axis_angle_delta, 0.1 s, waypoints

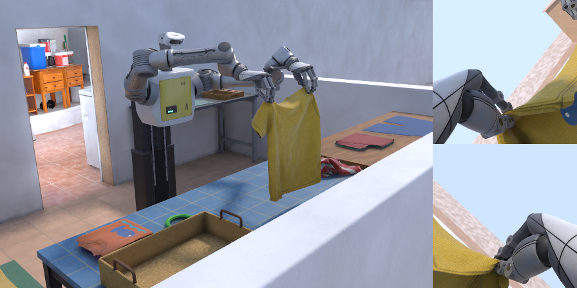R 847 -132 510, 49 0 -87, 86 17 48, 0, tips 17 41 135, 26 54 136, 9 55 137, -11 51 132. L 848 142 510, 49 0 -87, -81 37 -45, 0, tips 18 -44 134, 27 -55 136, 3 -50 134, -11 -50 130. Base. Camera 1850 -1432 810, -68 68 -28, 71 70 -3

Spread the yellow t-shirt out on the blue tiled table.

right position: 3.1 -0.1 -4.2; rotation: 0.63 0.63 0.45 0.8; thumb: 0.5 4.0 -2.1; index: -0.7 -2.3 -1.2; middle: -0.4 -1.5 -0.8
left position: 3.1 0.0 -4.2; rotation: -0.74 0.26 0.62 2.0; thumb: 0.5 -3.7 -2.0; index: -0.8 2.4 -1.2; middle: 0.2 0.8 -0.5; ring: 0.0 -0.1 0.0
base: 0.0 0.1 0.0
